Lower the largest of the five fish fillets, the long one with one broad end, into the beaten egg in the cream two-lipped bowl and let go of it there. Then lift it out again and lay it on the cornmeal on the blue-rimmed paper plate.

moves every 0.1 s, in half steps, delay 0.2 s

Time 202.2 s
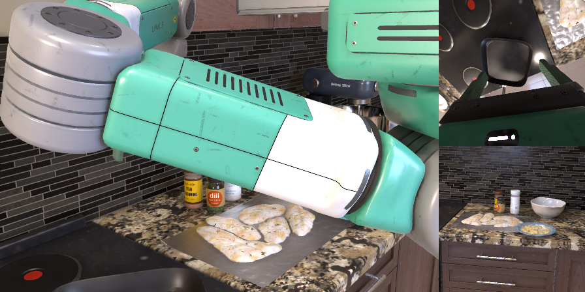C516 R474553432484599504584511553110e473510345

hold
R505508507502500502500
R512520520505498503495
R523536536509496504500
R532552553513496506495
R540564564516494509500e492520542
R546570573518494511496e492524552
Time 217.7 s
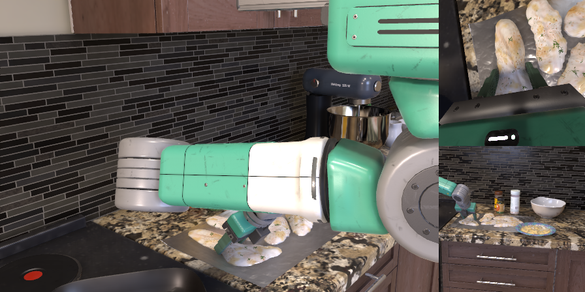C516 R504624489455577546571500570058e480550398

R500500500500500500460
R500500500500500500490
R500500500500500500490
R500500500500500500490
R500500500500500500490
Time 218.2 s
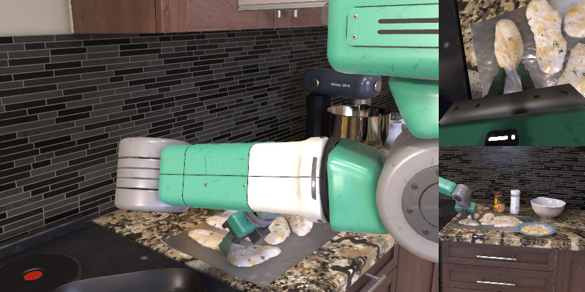C516 R504624489455577546571500570022e480550398

R500502500500498500492
hold
R500500500500500500500
R500492500
R500482500500500500497
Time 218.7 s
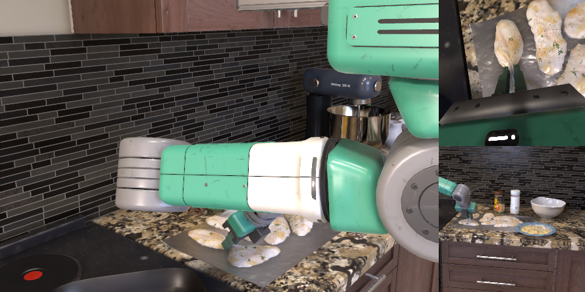C516 R504623489454576546571500571011e480550399

R500470500e498474502
R498460500e496468499
R498454500
R500452500
R502454500
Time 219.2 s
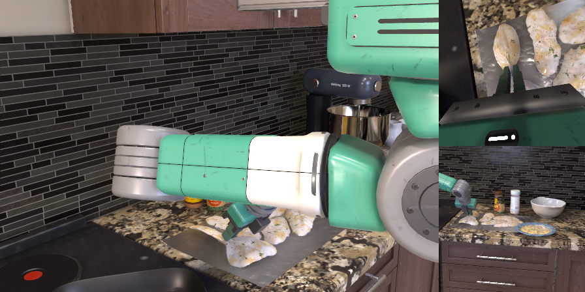C516 R504617489454576546571500571007e479545398

R500462502
hold
R500494500
hold
R500500500
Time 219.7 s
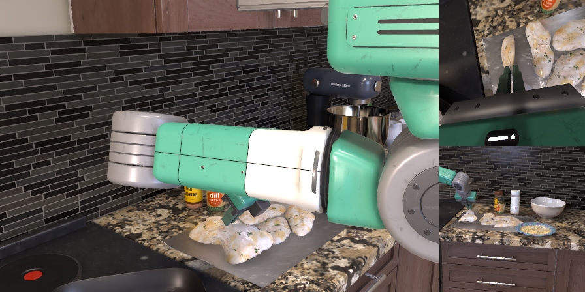C516 R504608489454576546571500571006e479540397

hold
hold
hold
hold
hold
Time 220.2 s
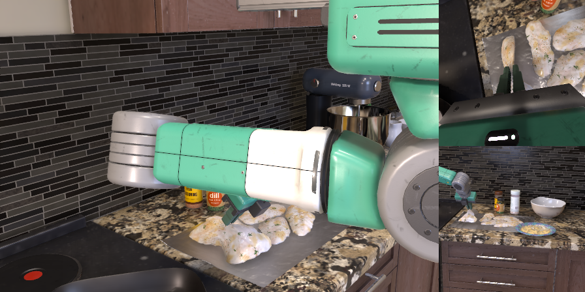C516 R504608489454576546571500571006e479540397

hold
hold
hold
hold
hold
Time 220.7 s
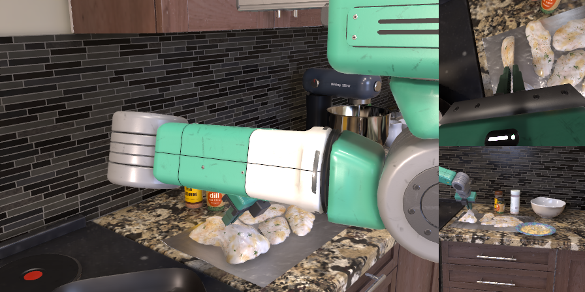C516 R504608489454576546571500571006e479540397

hold
hold
hold
hold
hold
hold
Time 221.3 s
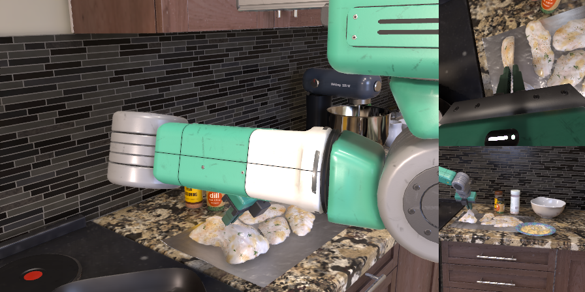C516 R504608489454576546571500571006e479540397

hold
hold
hold
hold
hold
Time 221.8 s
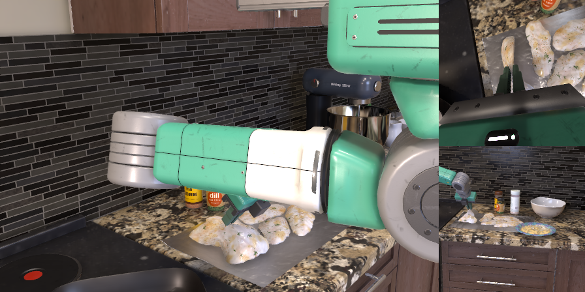C516 R504608489454576546571500571006e479540397

hold
hold
hold
hold
hold
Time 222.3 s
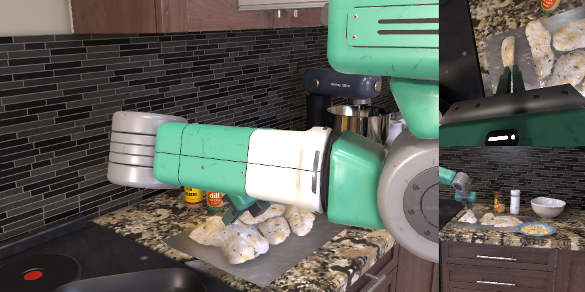C516 R504608489454576546571500571006e479540397

hold
R500510502
R502522502
R502530502
R502534502
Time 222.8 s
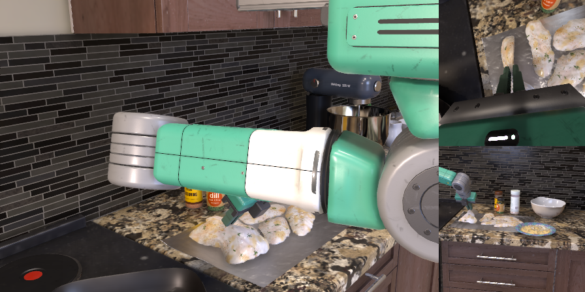C516 R504610489454576546571500571006e479541398

R503536504
R504534501
R502530502
R500522500500500500526
R500512500
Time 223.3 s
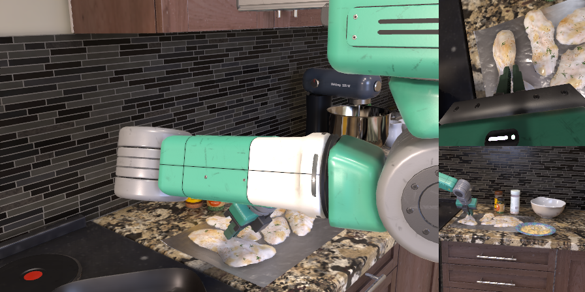C516 R505618490454576546571500571006e480546399

R500502500500500500540
R500494500500500500525
R500492500498500500511
R498492498495500497500
R498494498492500491510
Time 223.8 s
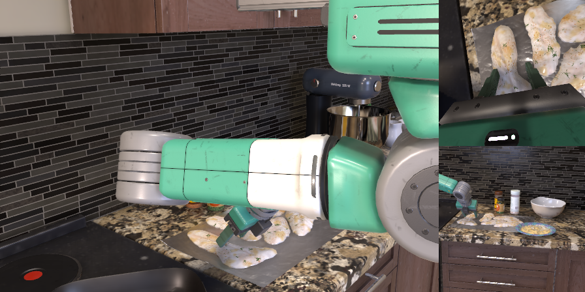C516 R505619490454577545571500571061e480547400

R495492497487500486500
R495490495483500483509
R495488497480500481500
R495488497482500481504
R497492496487500484500
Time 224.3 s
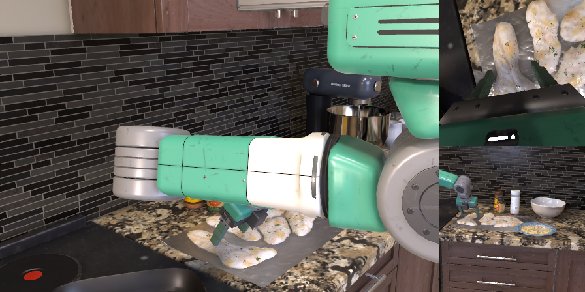C516 R504618489462585537571500571080e479545398

R497494496490500490500
hold
R500498500498500498500
hold
hold
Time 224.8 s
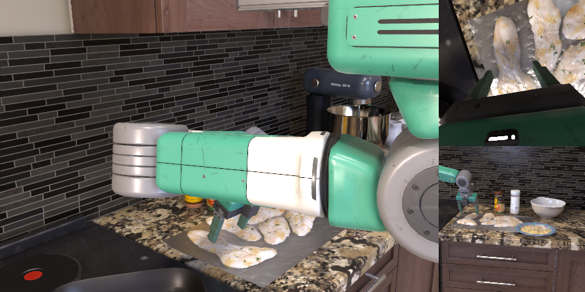C516 R504616489471591529571500571084e479543398

hold
R497516496e500500500
R495530493500498500500
R492534491
R495528493500498500500
R495518495
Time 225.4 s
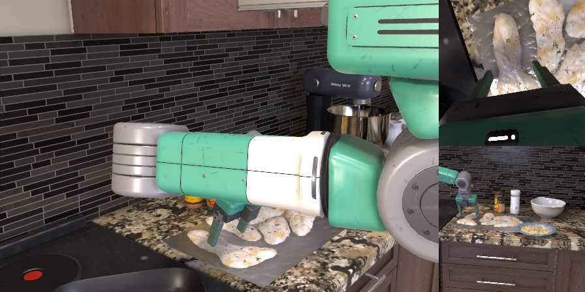C516 R503620488471591528570500571084e479545398

hold
hold
hold
R502502500
R500504500
R500506500
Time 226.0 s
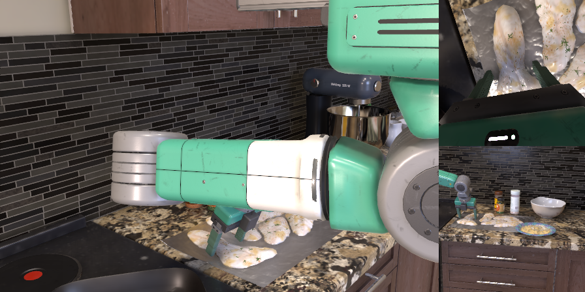C516 R502623487471591528570500572084e479546397

R500508500
R500508500
R500508500
R500506500
R500500500
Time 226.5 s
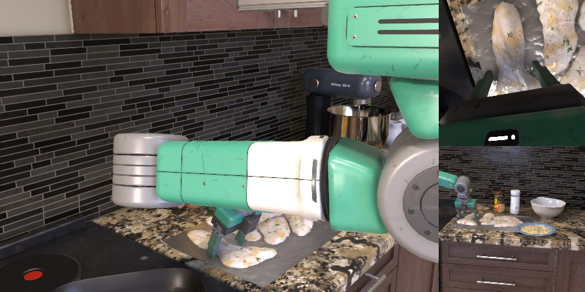C516 R502624487471591528570500572084e479547397

hold
hold
hold
hold
hold
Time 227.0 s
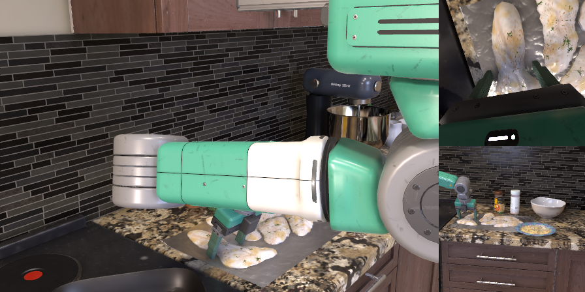C516 R502624487471591528570500572084e479547397

hold
R502500500
R507500495
R512500490
R510500490
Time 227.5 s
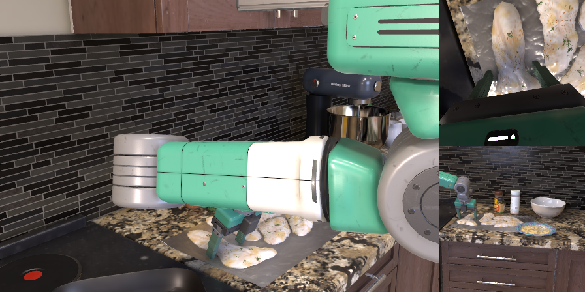C516 R502624487471591528570500572084e479547397

hold
hold
R500500500500500500482
hold
hold
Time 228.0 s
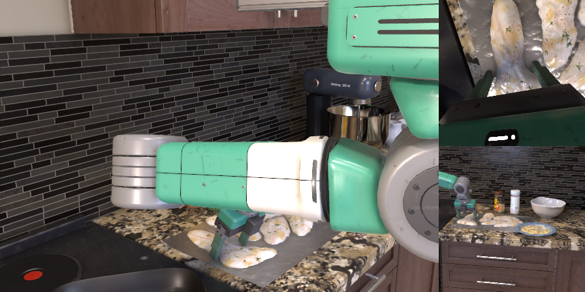C516 R504624485471591528570500572084e479547397

hold
R500500500500500500490
R500500500500500500490
R500500500500500500492
hold
